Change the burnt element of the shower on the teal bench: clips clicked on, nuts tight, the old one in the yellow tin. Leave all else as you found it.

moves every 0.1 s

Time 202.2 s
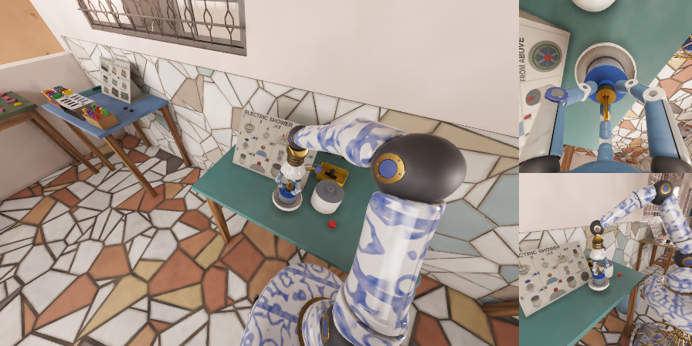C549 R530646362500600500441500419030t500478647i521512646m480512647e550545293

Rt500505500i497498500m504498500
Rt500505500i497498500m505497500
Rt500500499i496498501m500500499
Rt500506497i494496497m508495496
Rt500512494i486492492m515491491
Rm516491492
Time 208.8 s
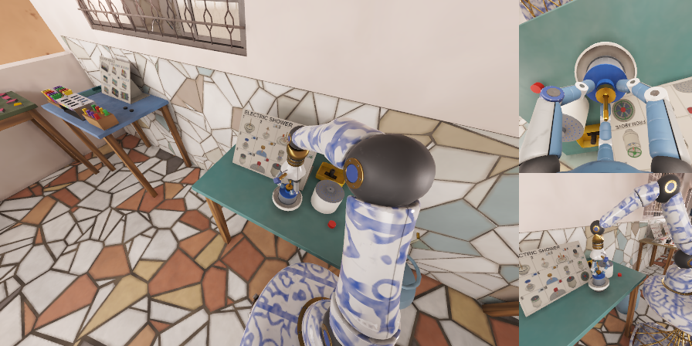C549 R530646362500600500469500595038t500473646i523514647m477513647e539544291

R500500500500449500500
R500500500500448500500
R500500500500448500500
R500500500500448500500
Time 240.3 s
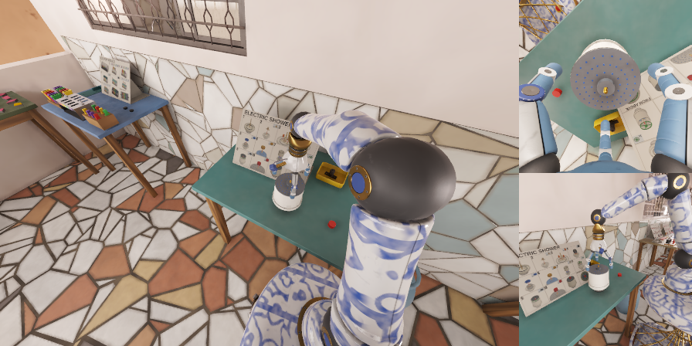C549 R530634362500600503506497600133t500425647i564537647m436537647e537541285

R502492500500496500500t500507500i496498500m504498500
R504484500500492500500t500512500i491495500m509495500
R510481500500491500500t500512500i491495500m509495500
R516484500500490500500i491495500m509495500
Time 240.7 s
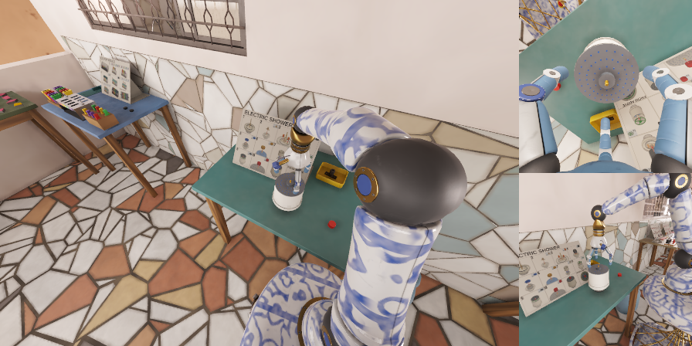C549 R532629362500600503497497600114t500436647i557533647m443533647e538540283

R522490499499490500500t500504500i491495500m509495500
R524496498499490500500t500504500i491495500m509495500
R525501497500490500500t500505500i491495500m509495500
R525504495500489500500t500507500i490495500m510495500
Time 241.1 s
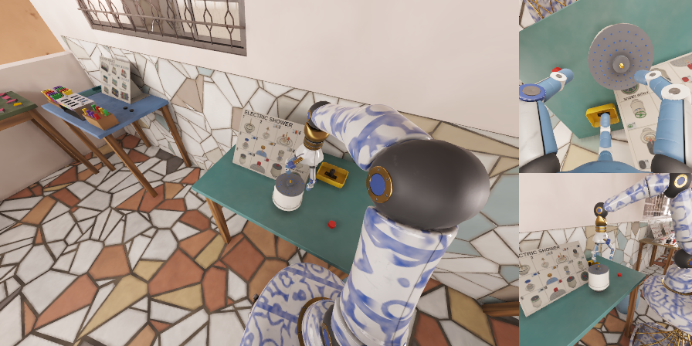C549 R542626361500600502482498598095t500441647i547527647m453527647e541539282

R524507494500489500500t500508500i490494500m510495500
R523508493499490500500t500508500i490494500m510494500
R522509492499490500500t500508500i490494500m510494500
R521509491500490500500t500509500i489494500m511493500
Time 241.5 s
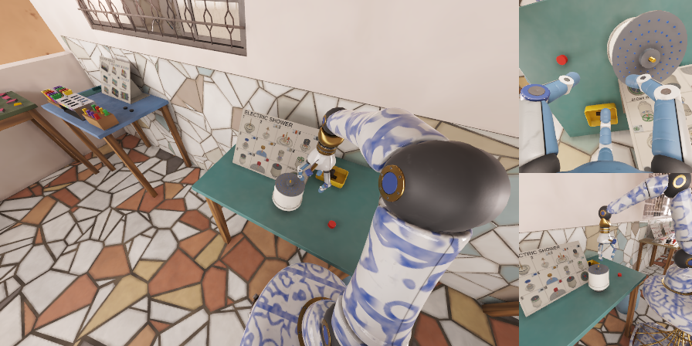C549 R552630358499600501466498594070t500451647i535520647m465520647e545539281

R521509489500490499500t500512500i495497500m505497500
R520509488500490499500t500512500i495497500m505497500
R519509487500490500500i498499499m502499499
R519509486500490500500t500504499i491495498m509495498
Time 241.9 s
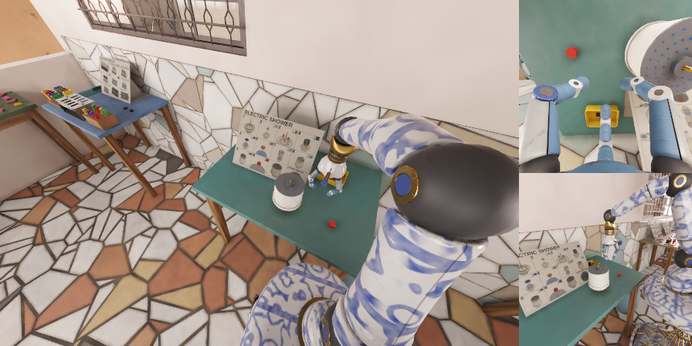C549 R560634352499600502452498588050t500465647i528516647m472516647e547538279

R518509484500490500500t500503500i499499500m501499500
R517509484500489499500t500505499i496498499m504498499
R516510483499489499500t500512497i490494496m510494496
R514512483499490500500t500502500i502501500m498501500
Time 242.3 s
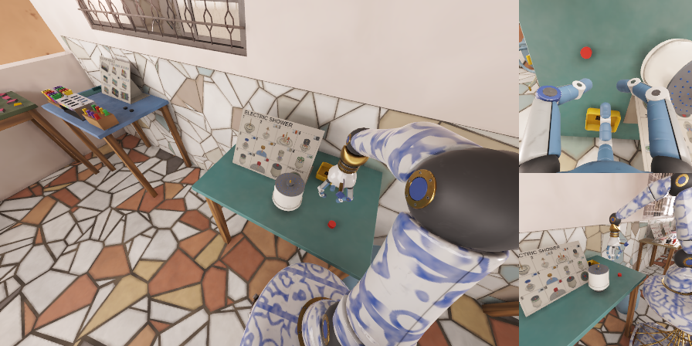C549 R568638345499600501439499579036t500471646i522513645m478512645e549537276

R513513483500490500500t500498501
R512515484500490500500
R509517485500490499500
R508519486499490499500
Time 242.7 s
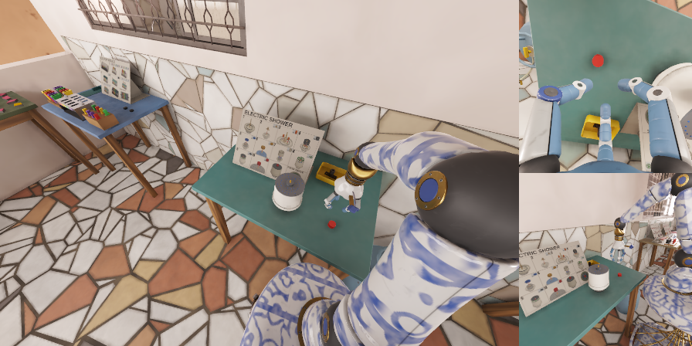C549 R573645338499600501427499569044t500470647i526515646m474515646e550537274

R506520488499490500500
R506522490500490500500
R504524493500489500500
R502524495500489500500e502506513
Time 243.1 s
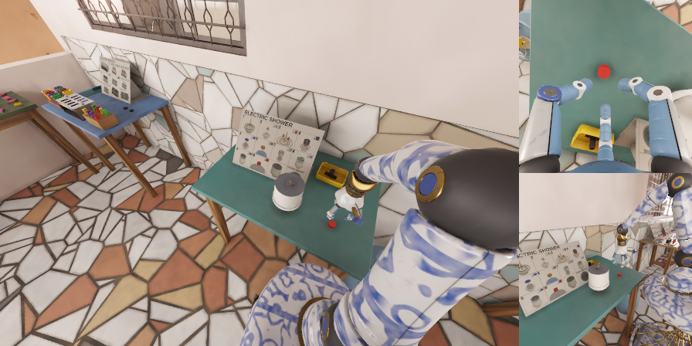C549 R575655334499600500418499557044t500470647i526515646m474515646e553538278

R501525497500490499500
R500524499500490499500
R500523499500491500500
R500519500500492500500
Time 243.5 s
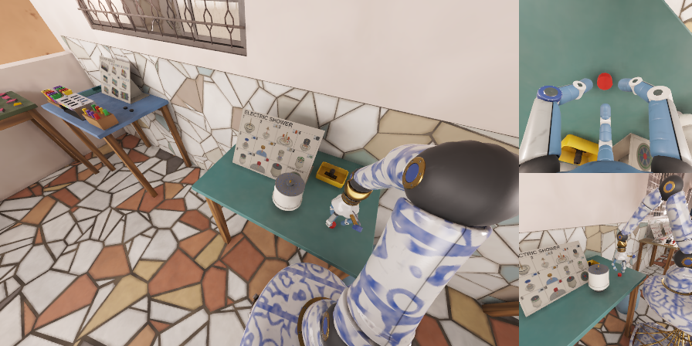C549 R575665333500600500410500544044t500470647i526515646m474515646e555541284

R500511500
hold
R500500500501500500500
hold
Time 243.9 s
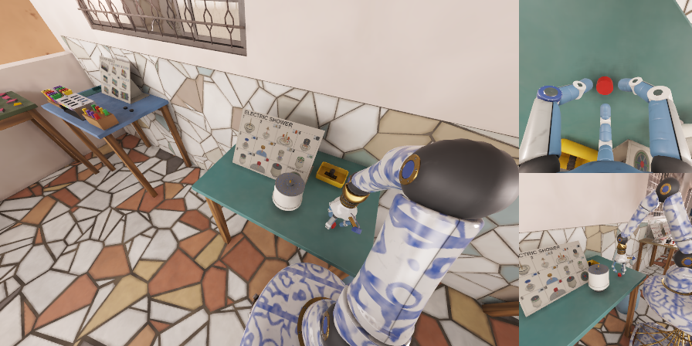C549 R575668333500600500408500540044t500470647i526515646m474515646e556542286

hold
R500506500
R501512500
R501516501
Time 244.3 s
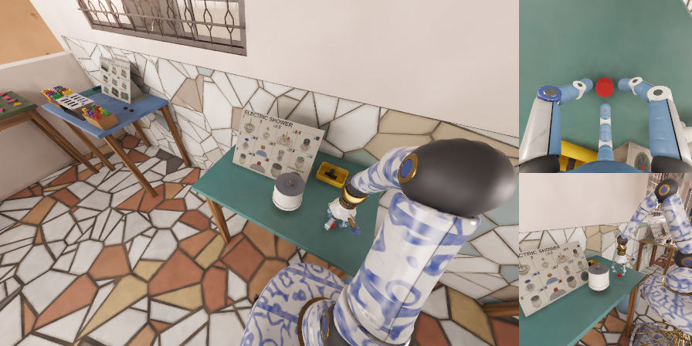C549 R576670333500600500408500540044t500470647i526515646m474515646e556543288

R501515501
R500508500
R500502500
hold
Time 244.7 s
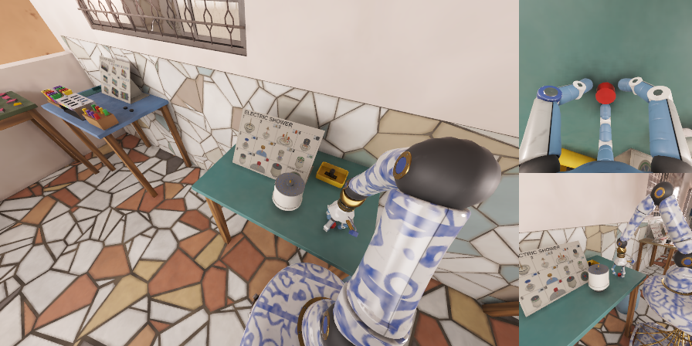C549 R576674334500600500408500540044t500470647i526515646m474515646e558545291

hold
Rt500505500i497498500m503498500
hold
Rt500505500i497498501m504498501
Rt500505500i497498500m504498500
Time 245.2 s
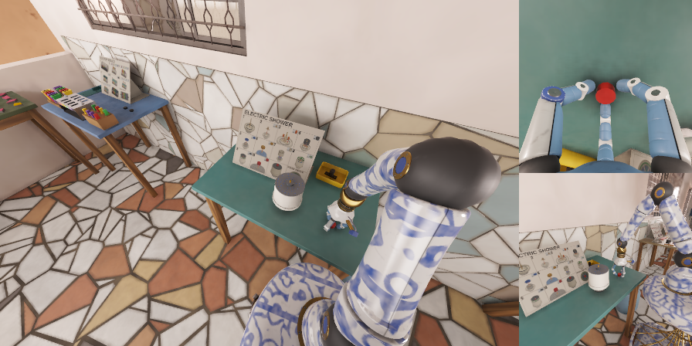C549 R576674334500600500408500540037t500474647i524513646m477513646e557545291

Rt500505500i496498500m504498500
Rt500505500i495498500m505497500
Rt500505500i496498500
Rt500505500i496498500m504498500
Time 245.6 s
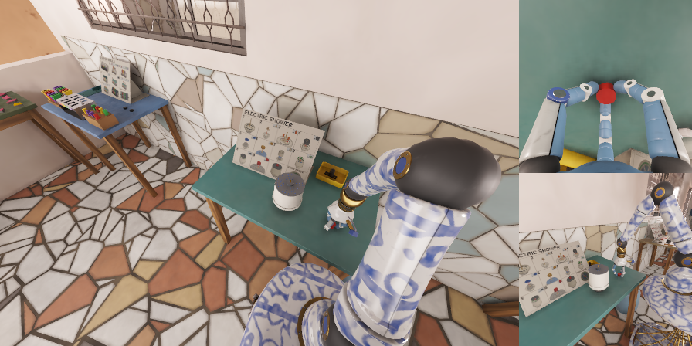C549 R576674334500600500408500540027t500480647i519511647m481511647e557545291

Rt500501500i499499500m501499500
Rt500506497i491495496m509495496
Rt500512494i484490491m516491491
Rt500516492i479488488m521488488
R500497500
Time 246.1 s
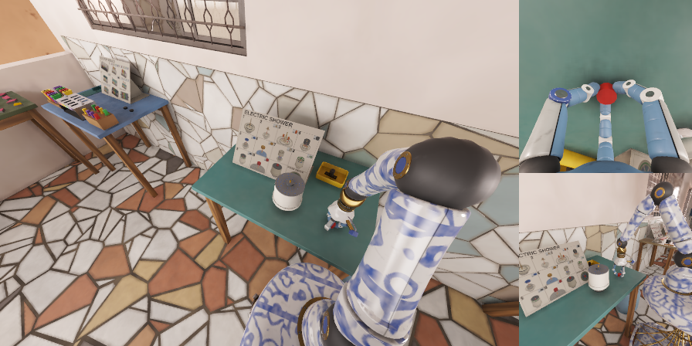C549 R576674334500600500408500540023t500482646i518510646m483509646e558545291

R500492500500499500500m519490490
R500485500500497500500
R500478500500494500500
R499470500500490500500
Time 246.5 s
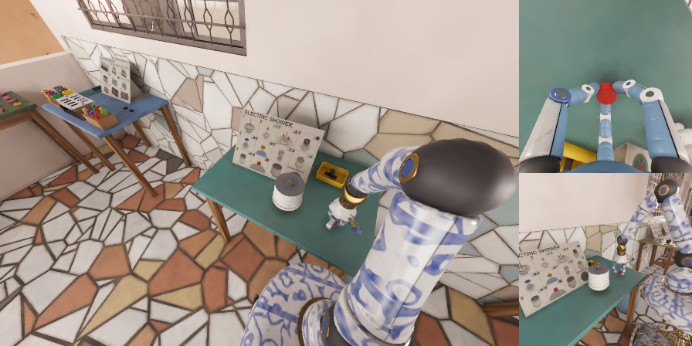C549 R576668334500600500407500536022t500482646i518510646m483509646e556542286

R497461502500487500500
R493457505499485500500
R486456509499484500500
R477459514500483500500
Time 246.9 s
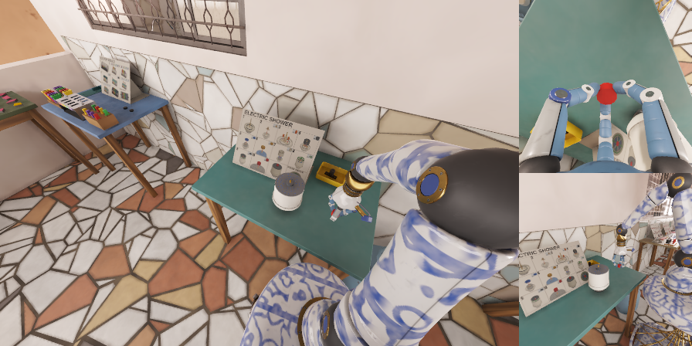C549 R572651336500600500401500515022t500482646i518510646m483509646e552537275

R470465517500483500500
R465471521499482500500
R462476523499483501500
R461478524500483501500
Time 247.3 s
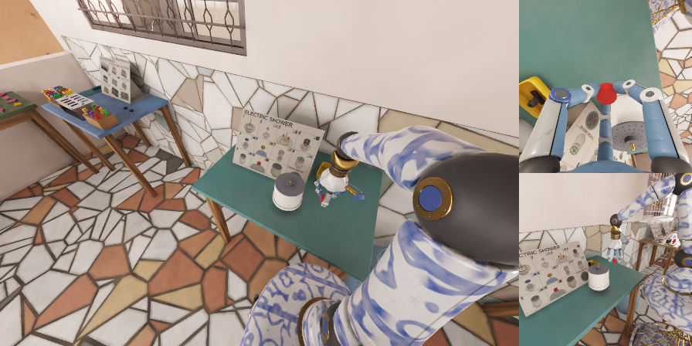C549 R558638344501600500401500489022t500482646i518510646m483509646e548536273

R461479524500483501500
R460480523500483501500
R461480523500484500500
R463484522500484500500
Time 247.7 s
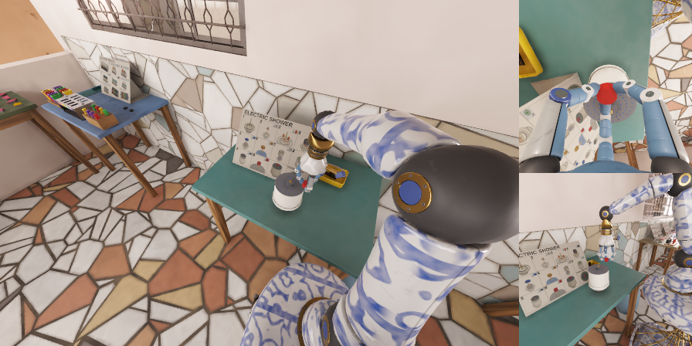C549 R541629355501600500406500465022t500482646i518510646m483509646e546538279

R467492520500486501500
R475501515501489501500
R485509509501492501500
R493510504501495501500
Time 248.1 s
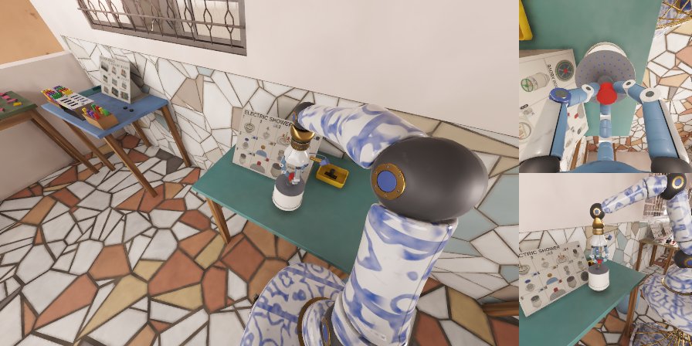C549 R530628361500600500414500449022t500482646i518510646m483509646e544540285

R498506501500498500500
hold
hold
hold
R501503501
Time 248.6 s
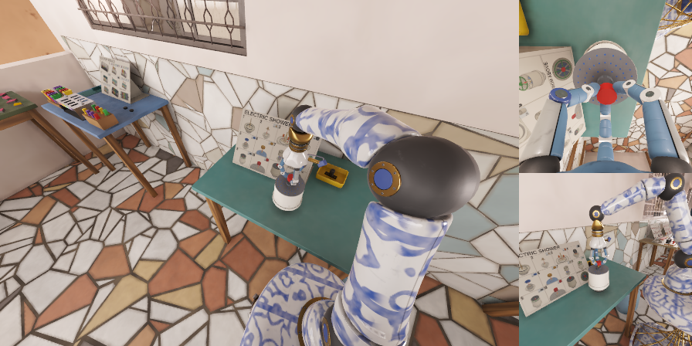C549 R530630362500600500415500448022t500482646i518510646m483509646e544541286

R502505501
R501507501
R500507500
R500507500
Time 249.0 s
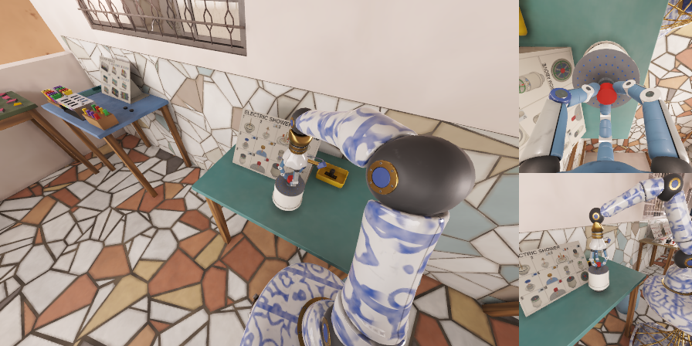C549 R530633362500600500415500448022t500482646i518510646m483509646e544541287

R501506500
R501504500m519491490
hold
hold
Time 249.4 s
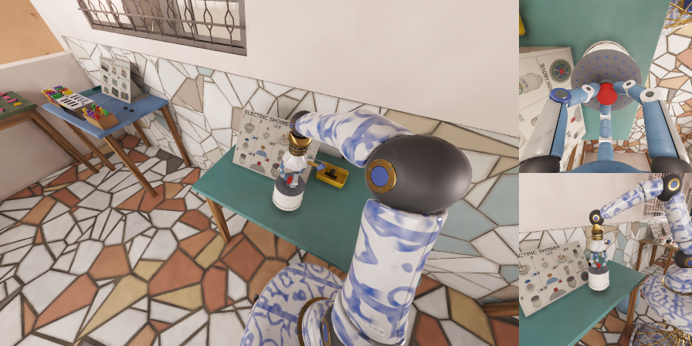C549 R530634362500600500415500448022t500483646i518511646m483510646e544542288

R501501499500522500500
R501501499500544500500
R501501499500552500500
R501501498500553500500
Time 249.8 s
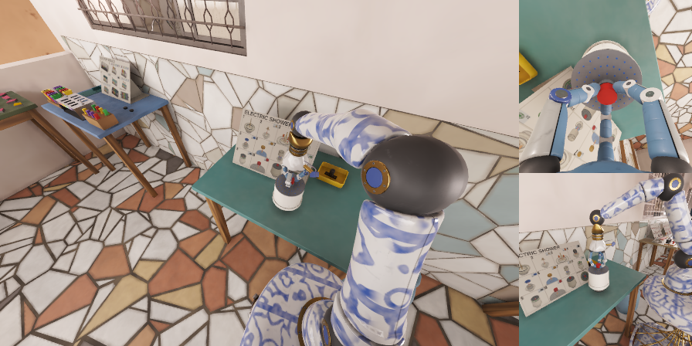C549 R530634362500600500400500505022t500483646i518511646m484510646e542541287

R500501498500555500500
R500501499499555500500
R500501499499554500500
R499501499500554500500
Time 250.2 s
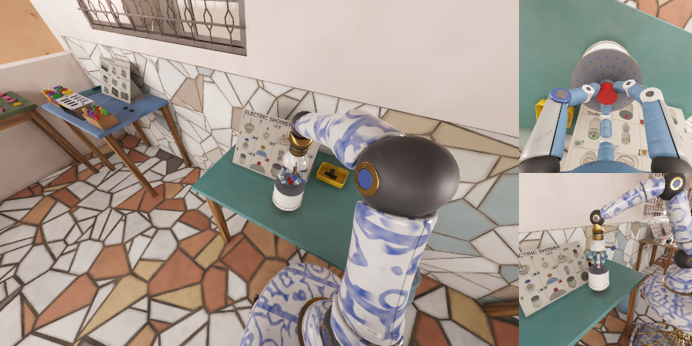C549 R530634361500600500434500575022t500483646i518510646m484510646e540541287

R499501499500555499500
R499501499499555499500e489500499
R499501500500553500500
R499501500500554500500
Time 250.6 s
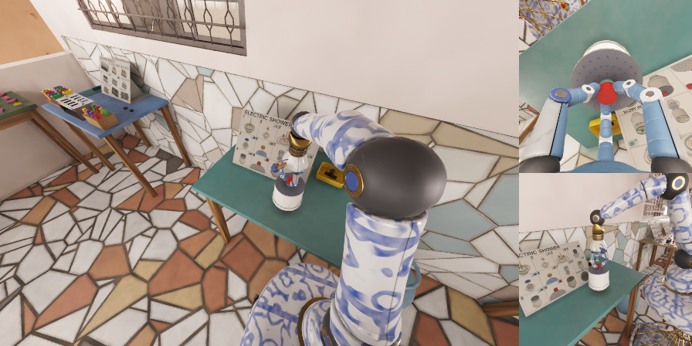C549 R530634361500600500507500600022t500483646i518510646m484510646e536541286

R499501500500555500500
R499501500500554500500
R499501501500554500500
R499501501500554500500
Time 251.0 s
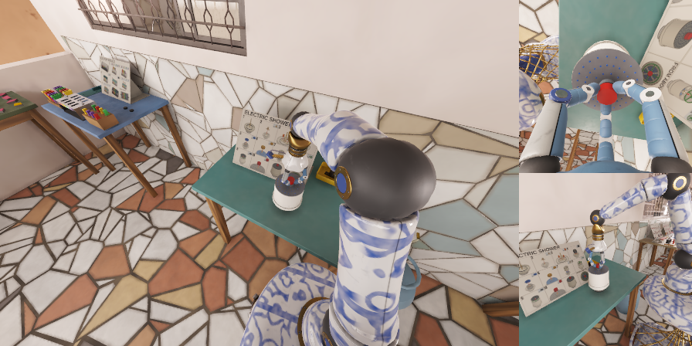C549 R530634361500600500577500563022t500483646i518510646m484510646e533541286

R499501501500554500500
R500501501500553499500
R500501501499554499500t501514493i479490488m518490490
R500501501500554500500
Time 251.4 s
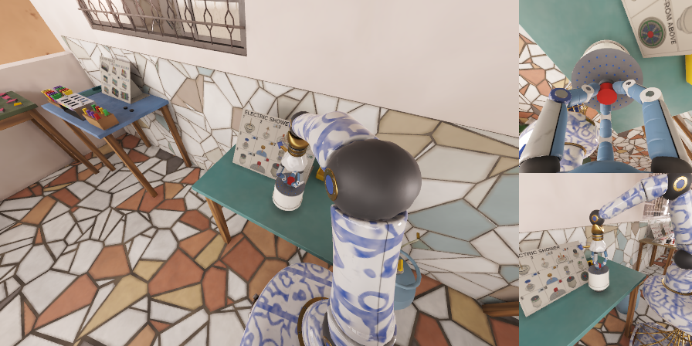C549 R529634362500600500599500490022t500483646i518510646m484510646e530542286

R500502501500554500500
R501501501500554500500
R501502501500554500500e487503501
R501502501500551499500
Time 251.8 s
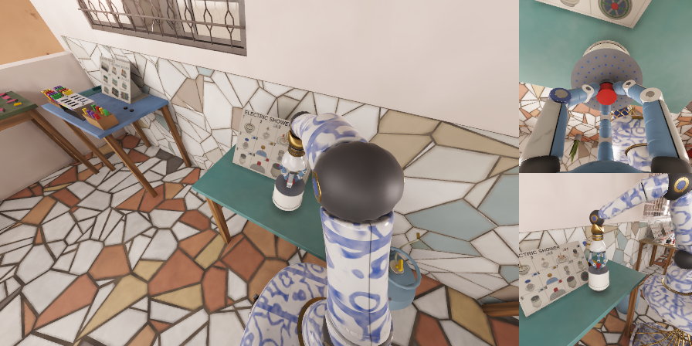C549 R529634362500600501563501422022t500482646i518510646m483509646e526543286

R501501501499532499500
hold
R501501500500502500500
hold
Rt501511495i484492492m515493493
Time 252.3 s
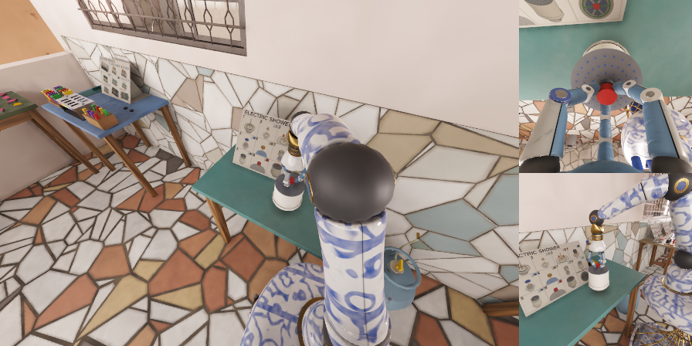C549 R529634362500600500547500412023t500482646i518511646m483510646e524543286

R501502500t500504499i494497498m505498498
Rt500499500i501500500m499500500
Rt500499500i501501500m499500500
Rt500498500i501501500m499501500
Rt500498500i502501500m499501500
Rt500494500i504502500m496503500
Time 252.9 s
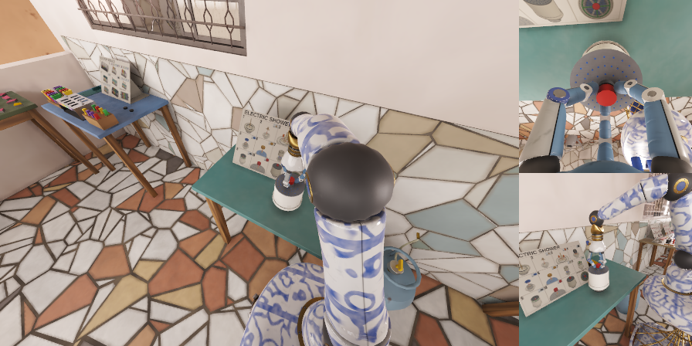C549 R529635362500600500547500412028t500479646i520512646m480511646e524543286

Rt500494500i504502500m496503500
Ri502501500
hold
Rt500499500
hold
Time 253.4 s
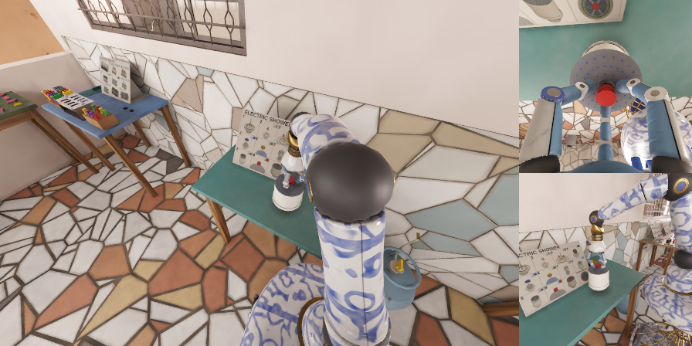C549 R529635362500600500547500412037t500473646i523514646m477513647e524543286

R500500500500497500500i501500500
R500500500500478500500
R500500500500457500500
R500500500500448501500
